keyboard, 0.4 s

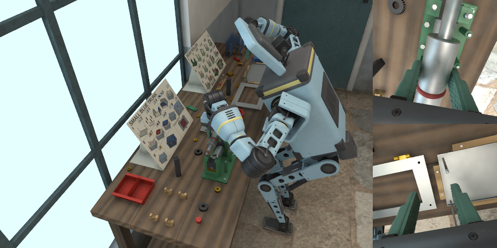R 339 879 1777, 0 100 0, 35 0 94, 46. L 64 894 1012, 0 100 0, 93 0 -37, 38. Base. Camera 1083, -4 62 78, 100 7 0

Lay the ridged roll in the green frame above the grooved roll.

L> d9 f42 w7 x11
